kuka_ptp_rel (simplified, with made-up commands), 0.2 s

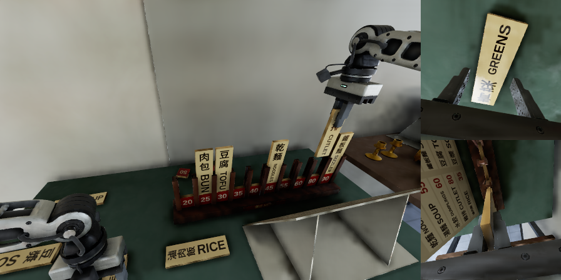R joints 125 56 -121 60 -74 99 -90, 485 -483 294, 0 -1 -100, 100 -1 0, 10. L joints 88 48 -113 120 -92 73 73, 307 177 33, -21 0 -98, 3 -100 0, 66. Torso joints 352. Base. Camera 128 -19 499, 84 -18 -51, -21 -98 0

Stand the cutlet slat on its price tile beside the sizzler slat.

R: PTP_REL {A1 -0.48, A2 0.39, A3 -0.01, A4 0.70, A5 -0.12, A6 -0.69, A7 0.33}
R: GRIP(0.0)
L: PTP_REL {A1 -1.06, A2 -0.51, A3 -0.41, A4 -0.75, A5 -1.00, A6 -0.82, A7 0.03}
